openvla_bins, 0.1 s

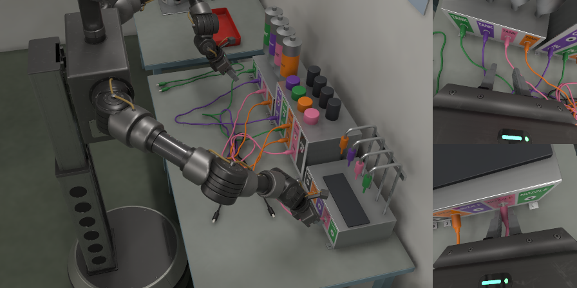R 337 249 1681, 57 49 66, 22 68 -69, 15. L 73 -282 2075, 56 49 67, 23 68 -69, 34. Base. Camera 1420, -1 -71 -70

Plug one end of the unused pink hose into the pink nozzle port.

129 128 128 128 128 128 0 128 128 128 128 128 128 80 128 128 128
